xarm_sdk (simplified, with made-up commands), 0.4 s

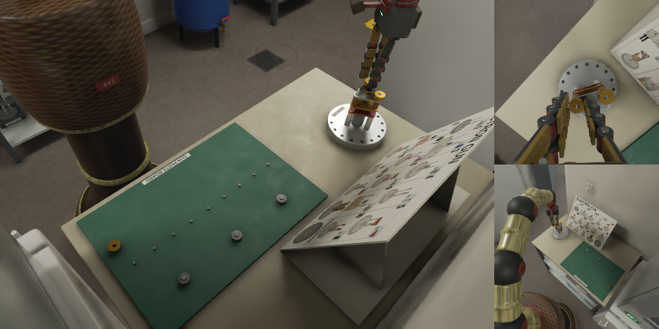R 640 453 152, 0 0 -100, 73 -68 0, 23. Base. Camera 935 -236 666, -45 44 -78, 68 73 2
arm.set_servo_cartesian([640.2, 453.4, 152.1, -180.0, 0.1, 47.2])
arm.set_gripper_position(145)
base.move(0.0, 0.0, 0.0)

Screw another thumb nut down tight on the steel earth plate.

arm.set_servo_cartesian([639.4, 452.7, 152.9, -180.0, 0.2, -4.4])
arm.set_gripper_position(117)
base.move(0.2, 0.0, 0.0)
